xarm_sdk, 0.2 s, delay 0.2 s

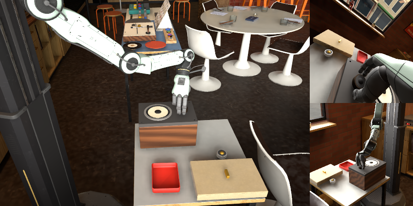R 518 333 184, 0 0 -100, -6 -100 0, 55, tips 19 19 148, 31 93 150, 8 93 150, -13 49 80. Base. Camera 635 -794 942, -19 82 -54, 98 22 -2
arm.set_servo_cartesian([518.3, 332.6, 183.6, 179.8, -0.1, -3.4])
arm.set_gripper_position(405)
arm.move_thumb(19.4, 19.2, 148.3)
arm.move_index(30.6, 93.4, 149.8)
arm.move_middle(8.4, 93.0, 150.0)
arm.move_ring(-13.3, 48.5, 79.6)
base.move(0.0, 0.0, 0.0)

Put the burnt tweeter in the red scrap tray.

arm.set_servo_cartesian([518.4, 332.9, 183.4, 180.2, 0.1, -5.3])
arm.set_gripper_position(326)
arm.move_thumb(19.4, 24.2, 148.3)
arm.move_index(30.6, 87.3, 149.8)
arm.move_middle(8.3, 86.8, 150.0)
arm.move_ring(-13.3, 48.4, 79.1)
